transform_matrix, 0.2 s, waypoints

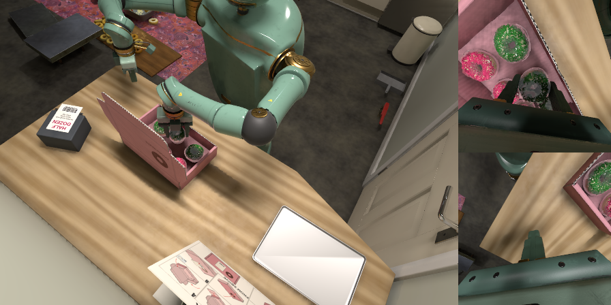R 452 -205 115, -1 0 -100, 46 89 0, 0. L 461 62 58, 0 -1 -100, -80 60 0, 56. Base. Camera 766 557 873, -41 -33 -85, -73 68 8
right matrix: -0.889 0.459 -0.006 0.452 0.459 0.889 0.002 -0.205 0.006 -0.001 -1.000 0.115; gripper: 0.000
left matrix: -0.601 -0.799 -0.001 0.461 -0.799 0.601 -0.006 0.062 0.006 -0.003 -1.000 0.058; gripper: 0.056
base: 0.000 0.000 0.000

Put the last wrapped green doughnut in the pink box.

right matrix: -0.889 0.459 -0.006 0.452 0.459 0.889 0.002 -0.206 0.006 -0.001 -1.000 0.115
left matrix: -0.601 -0.799 -0.001 0.460 -0.799 0.601 -0.010 0.061 0.008 -0.006 -1.000 0.033; gripper: 0.054
base: 0.000 0.000 -0.001
